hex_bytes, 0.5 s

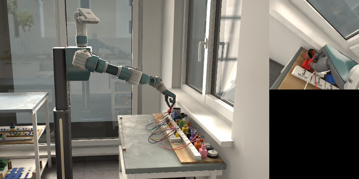R 278 546 2056, 6 100 1, 99 -7 11, 0, tips 16 39 124, 16 61 125, 7 43 69, -10 41 61, -22 40 55. Base. Camera 1434, 0 20 98, 100 -1 0

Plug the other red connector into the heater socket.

8088297C4800800800FFF80C84F7E18077AD7E88018067CC7F881A7D27FA8107D0800800800
